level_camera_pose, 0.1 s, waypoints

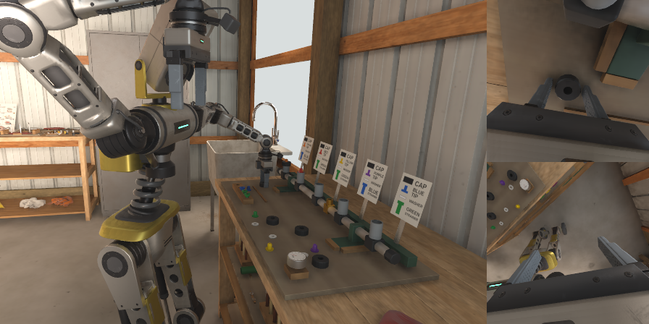R -100 31 619, 0 100 0, -20 0 -98, 110. L 113 468 1515, 0 100 0, 22 0 -97, 57. Base. Camera 499, 1 23 97, 100 -2 0
R475508405500600500480500402110 L528617629500600500522500403057 B500500500

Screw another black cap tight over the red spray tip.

L528617629500600500522500402039
